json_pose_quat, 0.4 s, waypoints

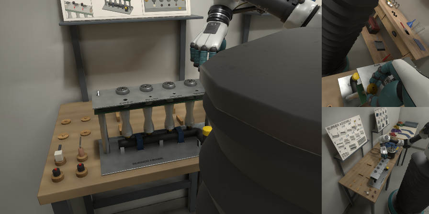R 366 -281 192, 0 0 -100, -17 99 0, 21, tips 15 27 124, 24 64 126, 6 64 126, -9 41 66, -22 39 59. Base. Camera 52 248 393, 62 -65 -44, -73 -68 -2
{"arm": {"position": [0.366, -0.281, 0.192], "rotation": [0.001, -0.083, 0.997, 0.001], "gripper": 0.021, "thumb": [0.015, 0.027, 0.124], "index": [0.024, 0.064, 0.126], "middle": [0.006, 0.064, 0.126], "ring": [-0.009, 0.041, 0.066], "little": [-0.022, 0.039, 0.059]}, "base": [0.000, 0.000, 0.000]}

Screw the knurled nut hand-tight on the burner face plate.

{"arm": {"position": [0.364, -0.282, 0.193], "rotation": [0.001, 0.336, 0.942, -0.003], "gripper": 0.003, "thumb": [0.017, 0.045, 0.119], "index": [0.022, 0.055, 0.122], "middle": [0.005, 0.055, 0.121], "ring": [-0.009, 0.041, 0.063], "little": [-0.021, 0.039, 0.056]}, "base": [0.000, 0.000, 0.001]}
